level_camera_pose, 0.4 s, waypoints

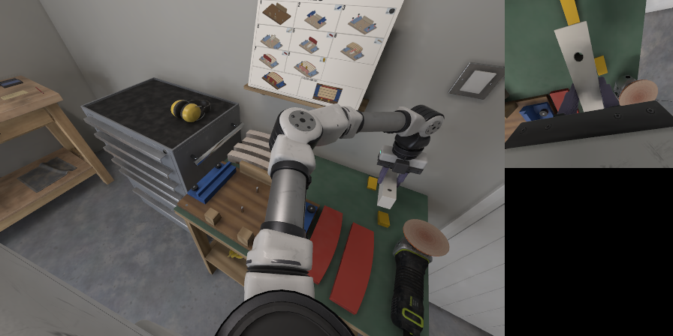R 451 492 430, 9 100 -4, 88 -10 -47, 36. Base. Head 22 45. Camera 661, 0 71 71, 100 0 0
R613623358509600496588490453036 B500500500 E500500

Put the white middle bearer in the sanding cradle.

R571623360506600497587493450000
